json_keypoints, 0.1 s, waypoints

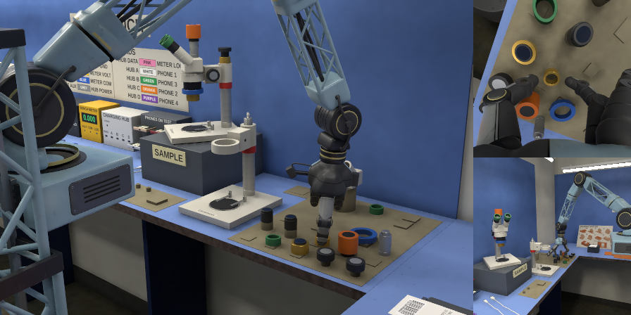R 608 -294 42, 0 10 -100, 91 41 4, 51, tips 0 -38 176, 30 125 157, 0 36 178, -30 124 158. Base. Camera -526 -855 599, 78 56 -29, 58 -82 -2
{"arm": {"points": [608.7, -305.5, 161.3, 576.0, -308.7, 40.6, 640.4, -279.4, 43.1], "thumb": [0.0, -38.5, 175.5], "index": [30.3, 124.5, 157.2], "middle": [0.0, 35.7, 177.9], "ring": [-30.3, 123.7, 158.0]}, "base": [0.0, 0.0, 0.000]}

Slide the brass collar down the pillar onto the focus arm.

{"arm": {"points": [608.4, -305.3, 150.8, 576.2, -309.3, 30.0, 640.3, -279.1, 32.7], "thumb": [0.0, -38.9, 175.6], "index": [30.3, 124.3, 157.6], "middle": [0.0, 35.6, 177.8], "ring": [-30.3, 125.4, 156.9]}, "base": [0.0, 0.0, 0.001]}
